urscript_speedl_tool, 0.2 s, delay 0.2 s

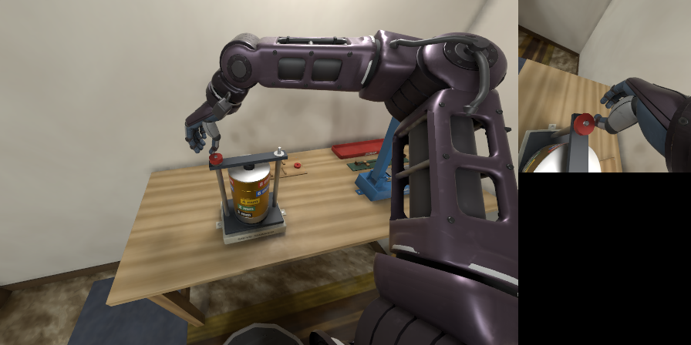R -119 228 331, 0 100 0, -95 0 30, 24, tips 15 27 102, 17 64 105, 3 64 105, -10 65 102, -23 67 91. Base. Head -20 42. Camera 501, 0 67 74, 100 0 0

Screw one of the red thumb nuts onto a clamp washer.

speedl(in_tool([0.041, -0.024, -0.001, 0.00, 0.00, 0.00]), a=5)
rq_move(131)
set_thumb([0.005, -0.019, -0.001])
set_index([0.000, 0.000, 0.000])
set_middle([0.000, 0.000, 0.000])
set_ring([0.000, 0.000, 0.000])
set_little([0.000, 0.000, 0.000])
set_base([0.000, 0.000, 0.00])
set_head([0.00, 0.00])
